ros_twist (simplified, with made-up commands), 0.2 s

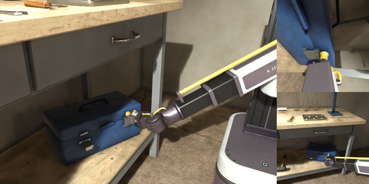R 325 -648 149, -40 -89 -23, -9 -21 97, 40. Camera 1175 -177 682, -82 -40 -40, -45 89 2

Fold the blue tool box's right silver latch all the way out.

twist: {linear: {x: 0.018, y: 0.031, z: -0.022}, angular: {x: 0.12, y: -0.04, z: -0.04}}
gripper: {position: 0.040}
